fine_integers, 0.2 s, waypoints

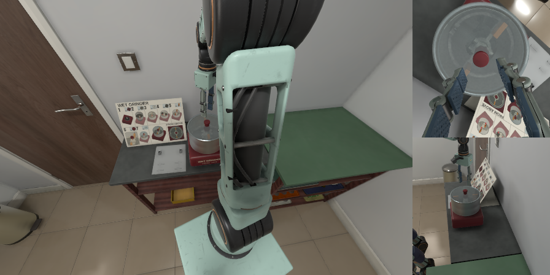R 464 -116 327, 0 0 -100, -60 80 0, 50. Base. Camera -8 103 713, 61 -28 -75, -41 -91 0
46386,-11630,32666,10000,-29755,-64,4999,0,0,0

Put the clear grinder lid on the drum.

done
